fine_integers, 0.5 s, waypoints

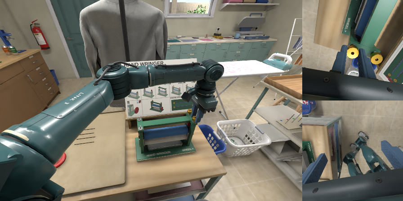R 336 -300 355, 0 0 -100, -69 -72 0, 110. L 523 -10 215, -1 0 -100, 80 60 0, 22. Base. Head 21 36. Camera 110 32 577, 75 29 -59, 36 -93 0
33610,-30010,35530,29142,-11731,-7,11000,52343,-1049,21530,-13945,-28067,-10,2238,0,0,0,3728,6367

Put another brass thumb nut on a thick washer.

33641,-29999,35534,29139,-11727,-7,11000,52428,-1012,21443,-27167,-15630,-67,97,2,5,1,3728,6367
